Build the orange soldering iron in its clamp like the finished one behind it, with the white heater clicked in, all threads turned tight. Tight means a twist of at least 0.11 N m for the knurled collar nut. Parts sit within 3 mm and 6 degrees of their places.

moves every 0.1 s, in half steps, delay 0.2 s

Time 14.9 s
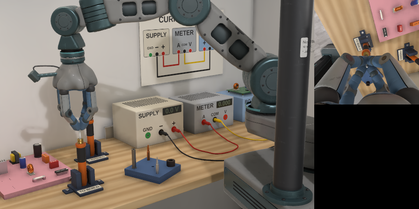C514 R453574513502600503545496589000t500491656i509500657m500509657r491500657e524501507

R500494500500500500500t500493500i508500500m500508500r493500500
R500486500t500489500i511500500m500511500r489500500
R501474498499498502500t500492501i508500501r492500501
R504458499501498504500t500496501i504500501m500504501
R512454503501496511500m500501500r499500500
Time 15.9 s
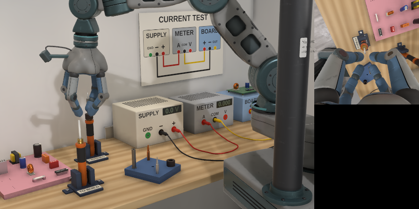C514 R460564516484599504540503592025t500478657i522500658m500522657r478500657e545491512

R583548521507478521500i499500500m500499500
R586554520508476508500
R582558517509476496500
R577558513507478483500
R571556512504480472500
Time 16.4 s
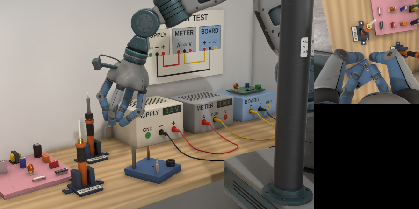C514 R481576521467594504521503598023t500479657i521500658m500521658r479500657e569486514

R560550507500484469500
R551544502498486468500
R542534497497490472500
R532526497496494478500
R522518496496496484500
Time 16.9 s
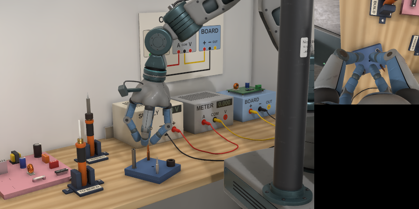C514 R498589523489599502505498600023t500479657i520500658m500521658r479500657e566487516

R513512497499498489500
R507506498500500494500
hold
R500500500
hold
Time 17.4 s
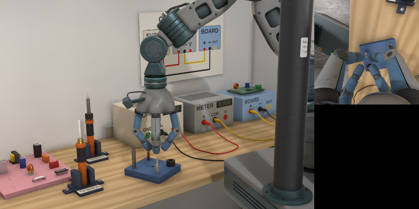C514 R503593522500600500502500600023t500479657i520500658m500521658r479500657e563488516

hold
R500506500
R500516500
R500530500
R500544500
R500548500e482520503
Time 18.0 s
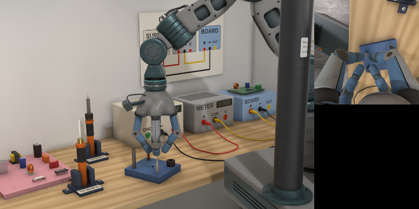C514 R503597522500600500503500600023t500479657i520500658m500521658r479500657e561490516

R500548500
R502538501
R500526500
R500514500
hold
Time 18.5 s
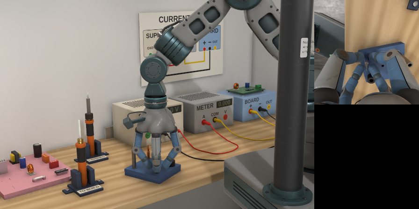C514 R502607522500600500503500600023t500479657i520500658m500521658r479500657e556494517

hold
Rt500501500i498500500m500498500
R500500500500498500500t500505500i495500500m500495500r504500500
Ri495500500m500495500
R500500500500500500500t500505500i495500500m500495500r504500500
R500500500500502500500t500505500i495500500m500494500r504500500
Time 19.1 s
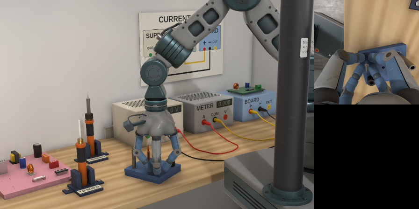C514 R503608522500600500502500600015t500483657i517500658m500517658r482500657e556494517

Rt500505500i495500500m500494500r504500500
R500498500t500505500i494500500m500494500r504500500
R500490500t500500499i494500499m500499499r505500500
R500480500t500500499i499500499r505500500
R498468499501500504500t500506497i493500496m500491495r505500497
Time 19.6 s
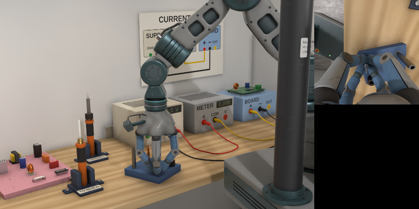C514 R502607522500600500503500600006t500488658i511500659m500512659r486500658e556494517

R494458498501500511500t500512495i484500491m500482491r513500492
R483450495501500519500t500513494i481500489m500480490r516500490
R471446494501500527500
R457440492500500531500
R445432489499500533500m500481489
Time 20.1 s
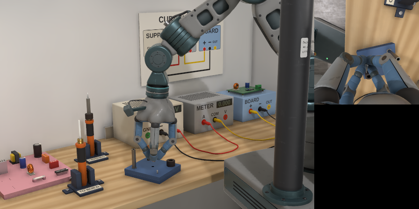C514 R499596521487599501503499600003t500489657i510500658m500511658r488500657e565489516

R435430488498500529500
R429430486498498520500
R425432487498498508500
R421434486497500497500
R415438484498500485500
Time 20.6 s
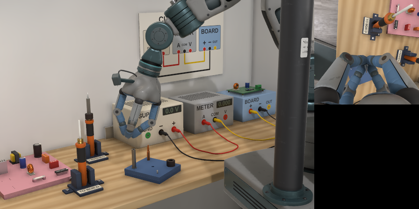C514 R481578518467594499502501600003t500489657i510500658m500511658r488500657e568486515

R413444484499500475500i482500489m500480488r517500489
R419458486500500471500t500514492i479500487m500478486r519500487
R427470486502500469500t500515491i477500485m500476484r521500486
R441482490503500474500t500516491i476500485m500475484r522500486
R453492491502500478500
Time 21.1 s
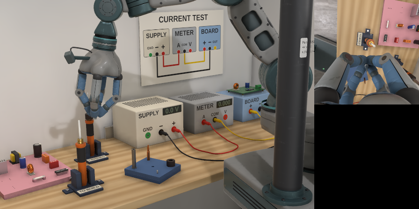C514 R461565514487599498502502600003t500489657i510500658m500511658r488500656e541493513

R471498494502500486500
R480500497503500490500t500513493i480500487m500478487r518500489
R492500498t500512494i482500489m500481489r516500491
Rt500511494i483500490r515500491
hold
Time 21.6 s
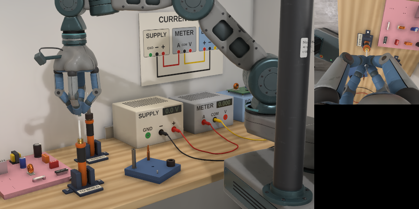C514 R453564513500600500502500600003t500489657i510500658m500511658r488500656e525499509

hold
hold
R500502500499500502500
R499504502501500504500
R501508502502500507500
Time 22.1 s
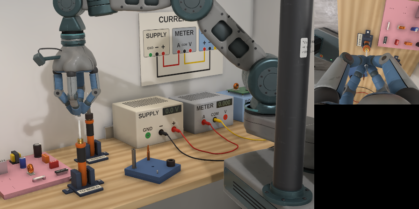C514 R453564513499600500502500600003t500489657i510500658m500511658r488500657e526499509

R502510501
R502510501
R500510500e499510504
R500512500
R501510502
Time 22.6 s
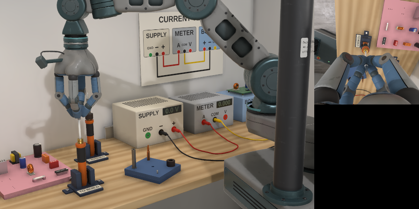C514 R453566513497600501502499600003t500489657i510500658m500511658r488500657e528499509

R500510500
R500512500
R500512500
R500510500
R500510500
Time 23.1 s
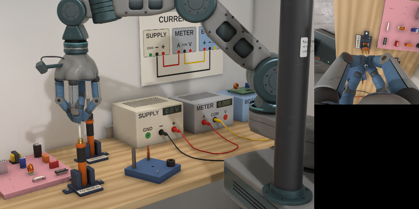C514 R453569513497600501502499600003t500489657i510500658m500511658r488500657e527500510

R500510500
R500512500
R500512500
R500508500
hold
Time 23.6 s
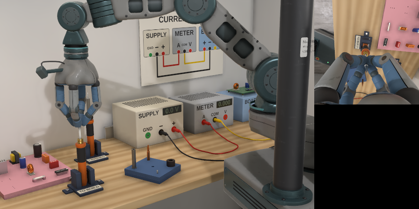C514 R453572513497600501502499600003t500489657i510500658m500511658r488500657e527501510

Rt500513493i481500488m500479487r518500489
Rt500514492i478500486m500477485r520500488
R500500500t500516491i476500485m500475484r522500487
hold
Rr522500486
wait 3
R502500501t500510495i485500491m500484491r514500492
R502500501500502500500t500502499i497500499m500497499r502500499
Rt500498500i502500500m500502500r498500500
R500500500500500500500t500496500i503500500m500504500r496500500
R500488500t500493500i509500499m500509499r492500500
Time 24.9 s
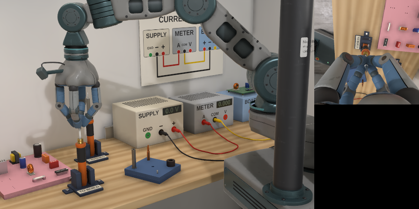C514 R453572513496600501503499600005t500488658i511500658m500512659r487500657e527501510

R500474500t500490500i512500499m500510499r490500500
R500454500t500494500i508500500m500507500r495500501
R504440501m500503500
R516430511501500511500
R532436519500500523500
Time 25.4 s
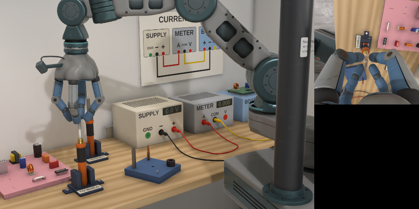C514 R453565513496600501503499600025t500478658i522500657m500522658r478500657e528498509

R557478533501500525500
R570530540502500521500
R570564540502498515500
R566574539
R562578538500500500500
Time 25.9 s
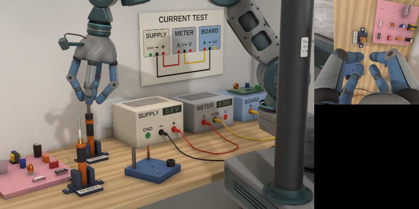C514 R465561520479598503503498600025t500478658i522500658m500522658r478500658e552490514

R555582534502502494500
R552582531500500485500
R546578529498500479500
R536566527496500476500
R528552518496500478500
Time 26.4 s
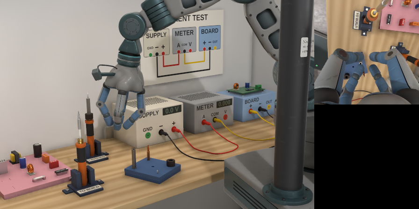C514 R480582529484599503503497600025t500478658i522500658m500522658r478500658e556491518

R520536512497500482500
R512524510497500489500
R505512504500500494500
hold
R500500500500500500500
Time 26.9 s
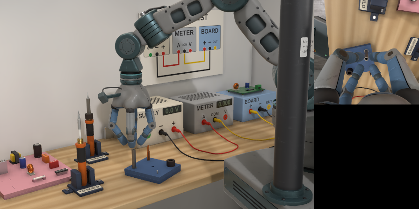C514 R486593533499600500502500600025t500478658i522500658m500522658r478500658e549495521

hold
hold
R500510500
R499522498e498514501
R498534499
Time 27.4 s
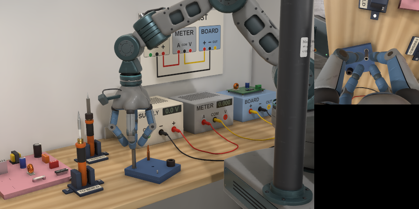C514 R486593533500600500502500600025t500478658i522500658m500522658r478500658e549495521

R500540500
R500534500
R500522500
R502510501
hold
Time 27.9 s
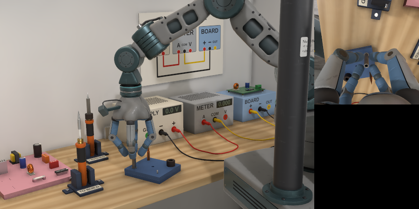C514 R486602533500600500502500600025t500478658i522500658m500522658r478500658e546499522

hold
hold
Rt500505500i494500500m500494500r506500500
hold
Rt500505500i494500500m500494500r506500500
R500500500500502500500t500505500i494500500m500494500r506500500
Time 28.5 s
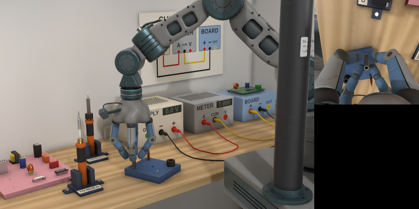C514 R486603533500600500502500600017t500482658i518500658m500518658r482500658e546499522

Rt500505500i494500500m500494500r506500500
R500498500500500500500t500505500i494500500m500494500r506500500
R500492500500498500500t500503498i494500497m500494497r506500497
R500482500t500509495i485500491m500485491r515500491
R499466498501500504500t500514491i477500485m500477485r523500485
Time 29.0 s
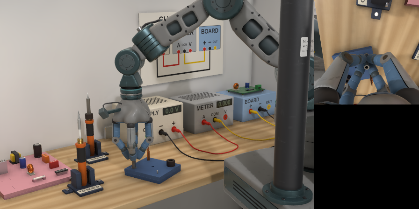C514 R486602533500600500503500600008t500487658i513500659m500513659r487500659e547499522

R495452495502500509500t500515491i476500484m500476484r525500484
R487438488503500518500m500477485r524500484
R474428482504500524500
R465418478503500526500
R458416472500500521500
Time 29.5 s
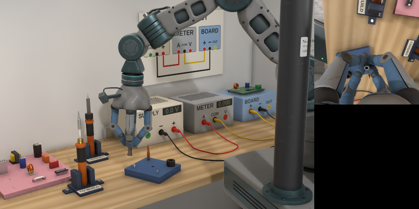C514 R482588531488599502503498600005t500488657i512500657m500512658r488500658e555493519

R453416468499500512500
R448418469
R445420468497500497500
R441422465496500493500
R439430464498498485500
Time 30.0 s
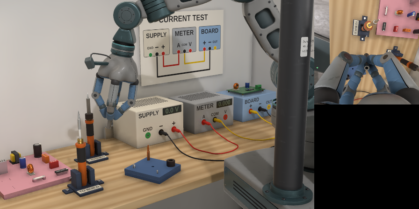C514 R470566523478598501503499600005t500488657i512500657m500512658r488500658e554489516

R439442464498498477500
R445460468498500477500
R454476472500500479500
R470488481500500485500
R479498486501500490500
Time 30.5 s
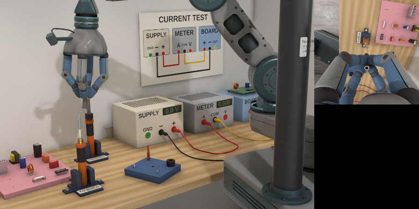C514 R456553514495600499502501600005t500488657i512500657m500512658r488500658e531495511

hold
hold
hold
hold
hold
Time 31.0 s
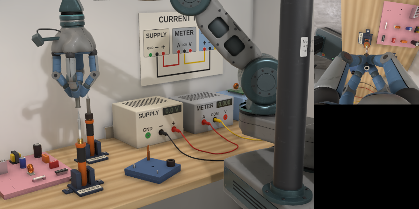C514 R454552513500600500502500600005t500488657i512500657m500512658r488500658e525496509

R499502502
R501504504
R499508504
R499510502
R500512500
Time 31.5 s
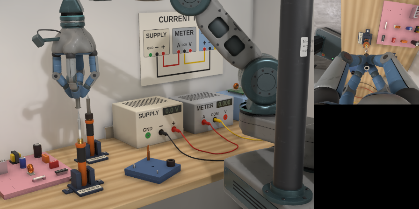C514 R453553513500600500502500600005t500488657i512500657m500512658r488500658e525496509

R500510500
R500510500
R501512498
R502512501
R502510501
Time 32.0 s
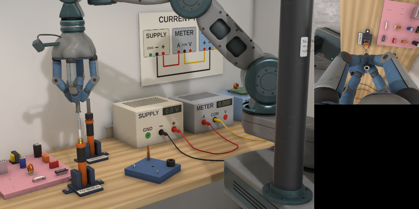C514 R453557513500600500502500600005t500488657i512500657m500512658r488500658e525498510

R500510500
R500510500e502494494
R500510500e502492494
R500510500
R500510500
